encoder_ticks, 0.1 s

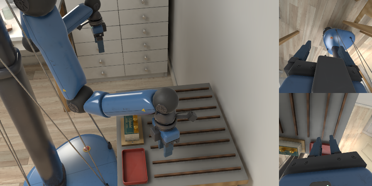R joints 40 5 109 0 -113 132, 363 -457 93, 0 0 -100, 14 -99 0, 28. L joints 18 -21 133 0 -111 -18, 281 280 90, 0 0 -100, 0 -100 0, 94. Torso joints 720. Base. Camera 143 -1017 880, 19 73 -66, 95 -29 -5
2508,2100,3285,2048,758,3547,28,2250,1804,3559,2048,781,1846,94,720,0,0,2048

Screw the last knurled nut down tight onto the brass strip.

done
